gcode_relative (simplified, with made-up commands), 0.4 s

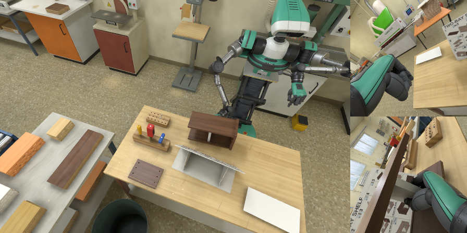R 639 -282 145, 100 9 -1, 8 -96 -28, 9, tips 10 33 124, 20 56 124, 4 59 126, -13 62 122, -26 64 109. L 487 127 404, 29 8 -95, -93 -24 -30, 0, tips 21 -44 80, 18 -48 125, 6 -44 75, -10 -40 66, -22 -39 60. Base. Camera 1399 -322 1209, -58 -18 -80, -33 94 3

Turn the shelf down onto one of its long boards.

T1 G91 G1 X-0.5 Y1.7 Z-3.5 A-0.5 B-0.1 C0.4 S0.0
T1 M100 (thumb) 2.4 -0.5 -1.1
T1 M100 (index) -0.2 1.1 0.8
T1 M100 (ring) 0.1 0.9 -1.1
T1 M100 (little) -1.1 1.7 0.8
